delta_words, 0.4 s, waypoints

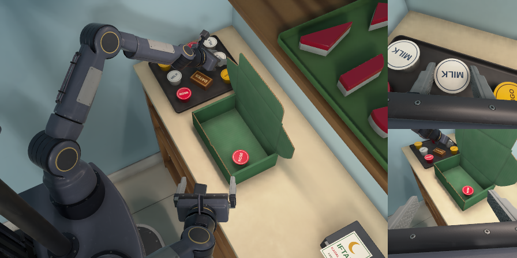R -18 909 402, 11 50 86, 99 -10 -6, 110. L 31 1161 1027, 60 62 51, 65 0 -76, 52. Base. Camera 1194, -5 85 52, 100 6 0

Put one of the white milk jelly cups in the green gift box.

R right 0 tipaway 0 L left 5 up 74 near 20 cw 1 close 2 B500500500
